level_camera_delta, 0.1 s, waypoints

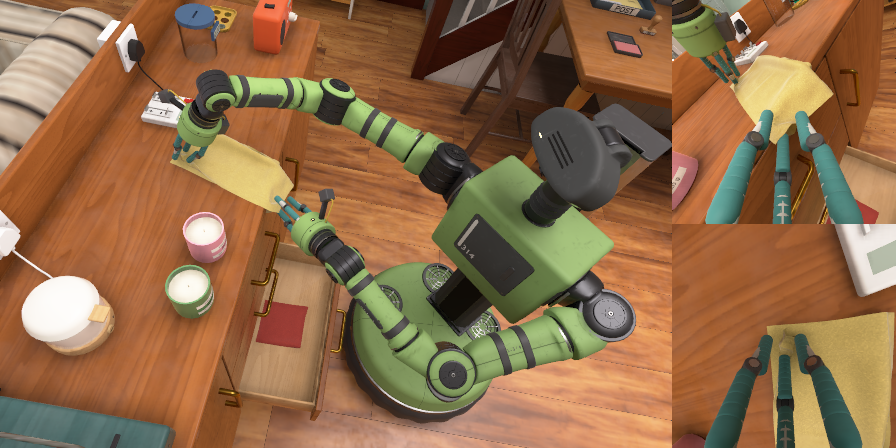R -258 772 668, -42 91 4, 0 -4 100, 30. L -16 783 551, -57 26 78, 81 4 59, 30. Camera 1383, 11 83 54, 99 -13 0

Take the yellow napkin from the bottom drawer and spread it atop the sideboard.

R518463501495522494504 L527490460494500510502
